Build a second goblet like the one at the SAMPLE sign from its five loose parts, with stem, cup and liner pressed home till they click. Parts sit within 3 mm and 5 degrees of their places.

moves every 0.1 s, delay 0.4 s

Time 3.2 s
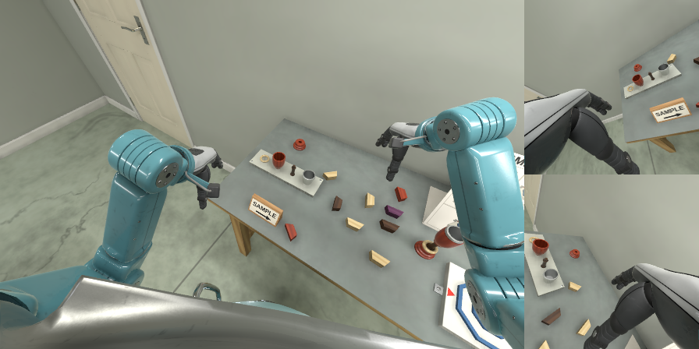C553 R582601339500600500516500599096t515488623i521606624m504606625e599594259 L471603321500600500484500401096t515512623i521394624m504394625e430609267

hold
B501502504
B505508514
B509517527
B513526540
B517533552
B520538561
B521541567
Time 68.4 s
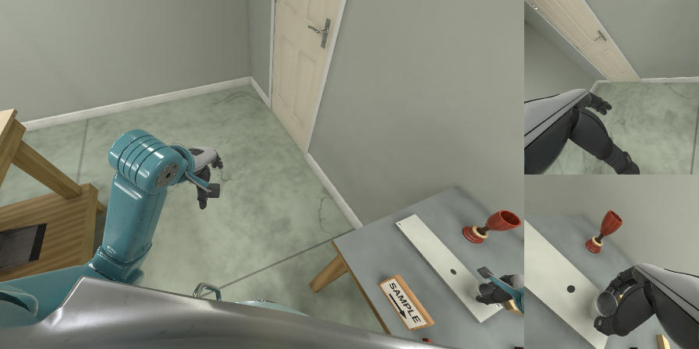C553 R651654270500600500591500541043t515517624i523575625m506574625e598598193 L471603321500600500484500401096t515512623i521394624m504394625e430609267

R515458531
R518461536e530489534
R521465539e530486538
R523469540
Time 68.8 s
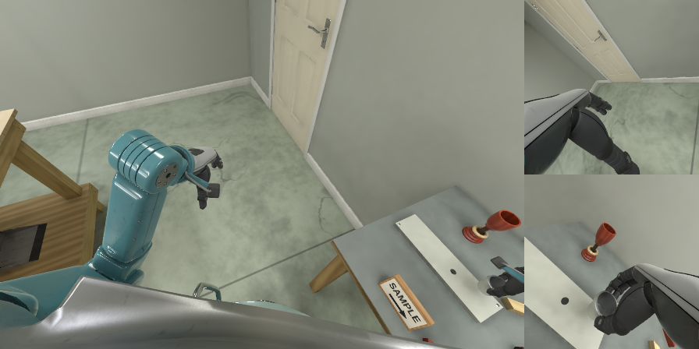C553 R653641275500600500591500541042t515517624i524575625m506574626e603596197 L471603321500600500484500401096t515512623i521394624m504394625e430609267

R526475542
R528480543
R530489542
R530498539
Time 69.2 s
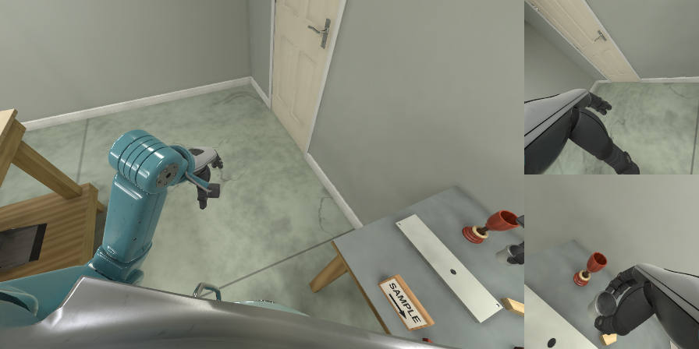C553 R662626291500600500591500541042t515517624i524574625m506574626e616591213 L471603321500600500484500401096t515512623i521394624m504394625e430609267

R525505529501499499500
R517508519
R508506509
R502503503
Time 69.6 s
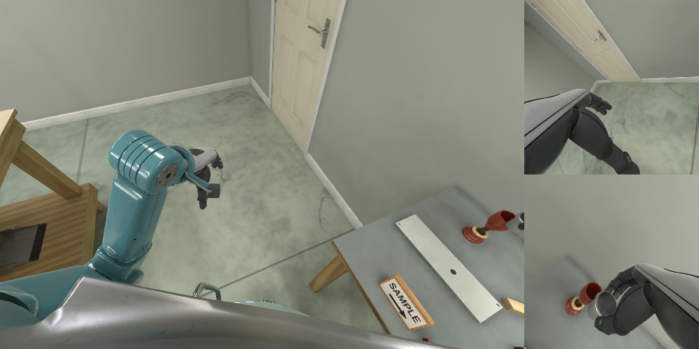C553 R675621309499600499591501541042t515517624i524574625m506574626e621584234 L471603321500600500484500401096t515512623i521394624m504394625e430609267

hold
hold
hold
hold
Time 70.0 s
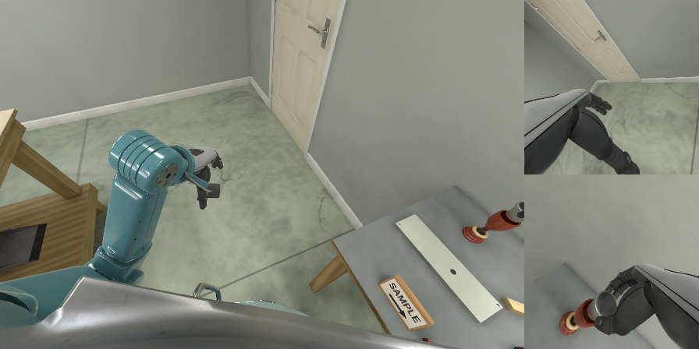C553 R679623314500600500591500541042t515517624i524574625m506574626e621582240 L471603321500600500484500401096t515512623i521394624m504394625e430609267

hold
R499501500
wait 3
R501508500
R501516499500500501500t502516497i498492498
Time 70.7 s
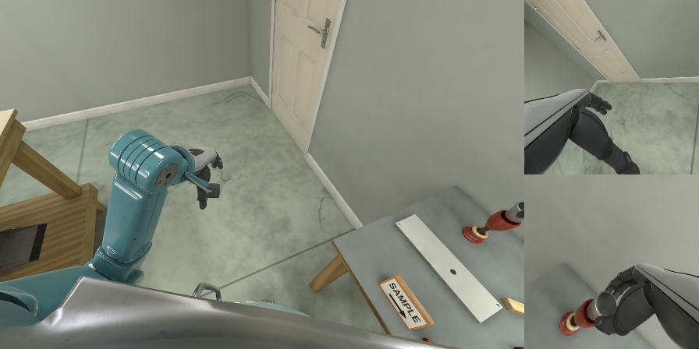C553 R679623314500600500591500541042t515517624i524574625m506574626e621583240 L471603321500600500484500401096t515512623i521394624m504394625e430609267

R500519499
R500518500
R500514500
R500510500
R500505500
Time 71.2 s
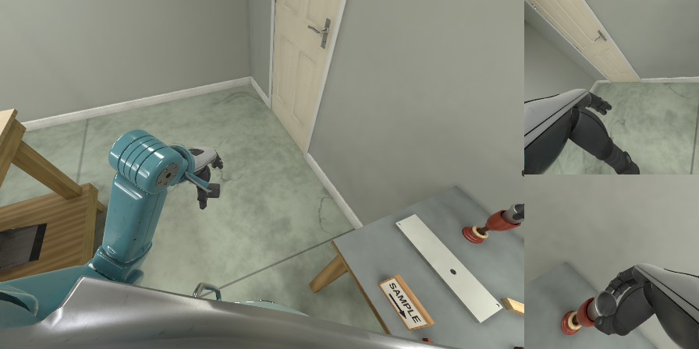C553 R679628314499600500591501542042t515517624i524574625m506573625e620584240 L471603321500600500484500401096t515512623i521394624m504394625e430609267

R500502500
hold
hold
R500501500t500508499i500496500m500496499
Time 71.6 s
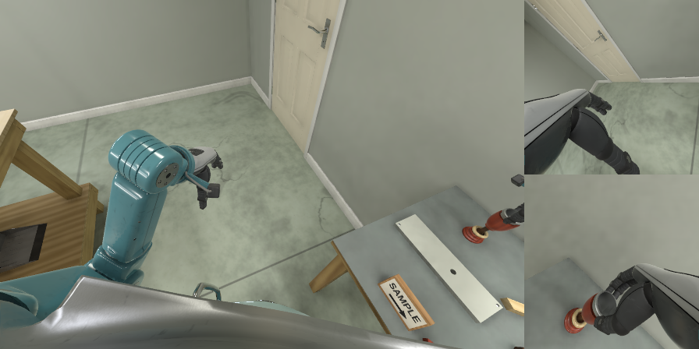C553 R679633314499600500591501541042t516517624i523575625m506573625e619585241 L471603321500600500484500401096t515512623i521394624m504394625e430609267

Rt500499500i500499500m500499500
R500501500i500501500m500501500
R500500500t500499500i500502500m500502500
R500495500t500499500i500503500m500503500
R500489500t500498500i500503500m500503500
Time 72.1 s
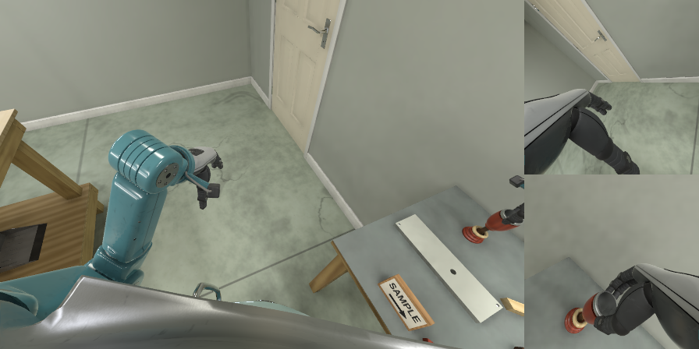C553 R679634314499600500591501541044t515516624i523575625m506574626e619585241 L471603321500600500484500401096t515512623i521394624m504394625e430609267

R500487500t500496500i500505500m500507500
R500489500t500497500m500505500
R500494500i500502500
hold
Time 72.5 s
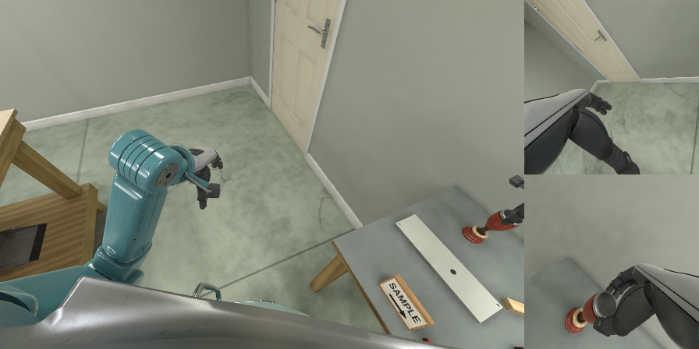C553 R679632314499600500591500542048t515515624i523577625m506576626e619585241 L471603321500600500484500401096t515512623i521394624m504394625e430609267

R500499500
hold
Rt500504500i500497500m500497500
R500501501t500509500i500492500m500491500
